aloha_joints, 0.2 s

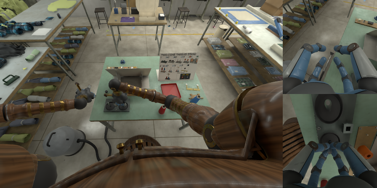R joints 18 36 -78 104 38 -109 129, 509 86 79, -1 0 -100, 53 -85 -1, 8, tips 0 -14 178, 13 -1 178, 0 14 178, -14 0 178. L joints 65 86 -134 124 -1 -67 -111, 661 381 137, 76 19 -62, 60 -58 55, 44, tips 0 32 179, 32 0 179, 0 -32 179, -32 0 179. Torso joints 421. Base. Head -11 58. Camera 104 -11 870, 51 -11 -85, -20 -98 0
[1.131, 1.496, -2.344, 2.161, -0.010, -1.164, -1.939, 0.23, 0.000, 0.032, 0.179, 0.032, 0.000, 0.179, 0.000, -0.032, 0.179, -0.032, 0.000, 0.179, 0.313, 0.636, -1.356, 1.817, 0.668, -1.898, 2.246, 0.04, 0.000, -0.014, 0.178, 0.013, -0.001, 0.178, 0.000, 0.014, 0.178, -0.014, 0.000, 0.178, 0.421, 0.000, 0.000, 0.000, -0.200, 1.020]

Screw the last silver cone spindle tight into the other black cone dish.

[1.131, 1.495, -2.345, 2.159, -0.012, -1.164, -1.939, 0.23, 0.000, 0.032, 0.179, 0.032, 0.000, 0.179, 0.000, -0.032, 0.179, -0.032, 0.000, 0.179, 0.276, 0.556, -1.260, 1.823, 0.572, -1.950, 2.617, 0.00, 0.000, -0.002, 0.171, -0.007, 0.000, 0.166, -0.001, -0.006, 0.166, 0.005, 0.000, 0.166, 0.421, 0.000, 0.000, 0.000, -0.201, 1.020]
